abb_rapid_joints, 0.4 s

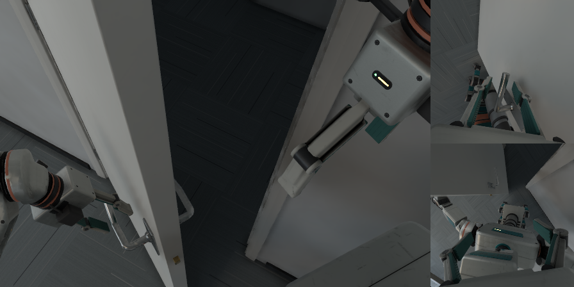R joints 170 5 -107 54 -74 150 164, 323 -7 1434, -5 21 -98, 32 -92 -21, 144. L joints 75 60 -43 107 -116 129 17, 493 300 1016, -6 -45 -89, 24 -87 42, 55. Torso joints 224. Camera 163 199 1824, 48 -17 -86, -28 -96 4
T_ROB_R: MoveAbsJ [169.6,4.6,-106.7,54.4,-74.1,149.9,163.8], vmax, fine, tool0;
T_ROB_R: g_MoveTo 143.9;
T_ROB_L: MoveAbsJ [75.5,59.6,-43.1,107.2,-116.5,129.0,17.2], vmax, fine, tool0;
T_ROB_L: g_MoveTo 54.7;
Set_torso [224.4];

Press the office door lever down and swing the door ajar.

T_ROB_L: MoveAbsJ [76.5,60.1,-43.1,106.8,-116.3,129.9,16.8], vmax, fine, tool0;
